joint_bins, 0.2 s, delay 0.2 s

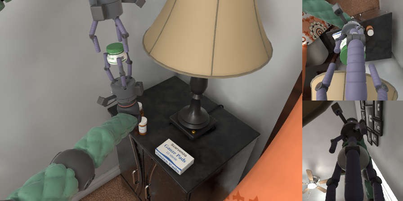R joints -24 67 45 17 151 115 -59, 600 162 400, -3 14 99, 34 93 -12, 57. L joints -12 36 -8 55 -13 98 -160, 599 166 432, 3 -13 -99, -16 98 -13, 86. Torso joints 28. Camera 289 -410 792, 46 59 -66, 79 -61 -1

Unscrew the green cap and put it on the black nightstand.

128 128 128 128 128 128 128 119 128 127 128 129 128 126 128 66 128
